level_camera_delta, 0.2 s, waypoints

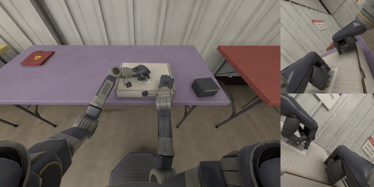R 148 480 466, 15 76 64, 18 -65 74, 0, tips 21 44 80, 17 50 125, 6 44 74, -10 40 66, -22 39 59. L 53 478 505, 50 83 24, -75 56 -35, 0, tips 21 -44 80, 17 -52 126, 6 -44 74, -10 -40 66, -22 -39 60. Base. Camera 560, 0 79 61, 100 0 0

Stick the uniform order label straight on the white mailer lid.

R502509502498500500500t501499501i500502500m500500501r500500500l500500500 L501505486499501501500t500500500i500503499m500500500r500500500l500500500 B500500500
